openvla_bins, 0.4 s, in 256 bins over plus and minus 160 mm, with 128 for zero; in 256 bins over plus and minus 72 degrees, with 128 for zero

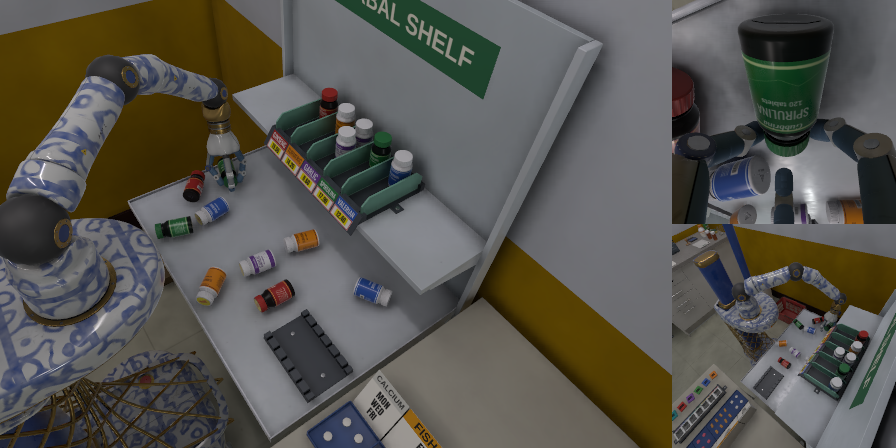R -302 -122 1346, 6 86 50, 98 5 -20, 47, tips 0 -26 147, 27 16 148, -33 19 147. Base. Camera 1728, 5 -65 -76

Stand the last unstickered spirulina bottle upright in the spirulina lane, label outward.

138 110 92 128 123 122 58 128 128 128 128 128 128 128 128 128 128 128 128
